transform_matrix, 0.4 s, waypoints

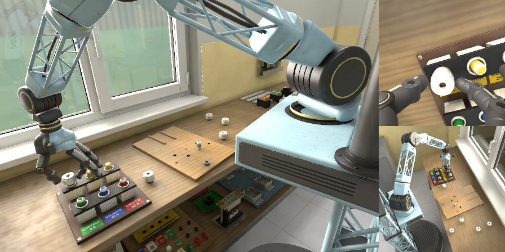R 691 436 92, 0 0 -100, -52 -86 0, 45, tips 0 -35 176, 30 101 173, 0 33 178, -30 101 174. Camera -50 644 544, 60 -69 -41, -77 -64 -5
matrix: 0.856 -0.516 -0.001 0.691 -0.516 -0.856 -0.004 0.436 0.001 0.004 -1.000 0.092; gripper: 0.045; thumb: 0.000 -0.035 0.176; index: 0.030 0.101 0.173; middle: 0.000 0.033 0.178; ring: -0.030 0.101 0.174

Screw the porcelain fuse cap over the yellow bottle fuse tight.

matrix: 0.970 0.243 -0.003 0.692 0.243 -0.970 -0.003 0.435 -0.004 0.002 -1.000 0.092; gripper: 0.047; thumb: 0.000 -0.036 0.176; index: 0.030 0.124 0.158; middle: 0.000 0.034 0.178; ring: -0.030 0.123 0.158
